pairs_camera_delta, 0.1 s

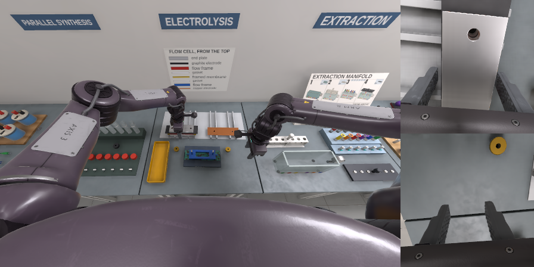R 230 85 631, 0 54 84, 0 -84 54, 46. L -116 -13 808, 0 54 84, -1 84 -54, 76. Base. Head 0 57. Camera 1547, 0 -54 -84

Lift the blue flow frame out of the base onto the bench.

R: position x=-18 y=-1 z=+1 | L: position x=+0 y=-10 z=-15 rotation rx=+0.1 ry=+0.0 rz=+0.0 | base forward=+0 left=+0 turn_left=+0.0 | head pan=+0.1 tilt=-0.1
